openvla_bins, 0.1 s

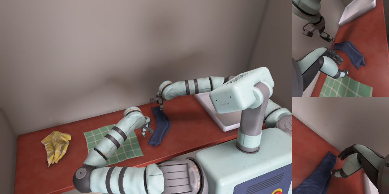R 77 44 1305, 0 77 64, -16 -63 76, 42, tips 13 12 104, 17 66 106, 3 67 105. L -1 166 1137, 1 77 63, -35 59 -72, 26, tips 13 -21 104, 18 -60 106, 4 -58 106. Base. Camera 947, -1 -77 -63

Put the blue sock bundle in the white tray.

132 134 112 128 137 135 133 128 128 128 128 128 128 128 128 128 116 120 122 128 120 122 74 128 128 128 128 128 128 128 128 128 128 128 128
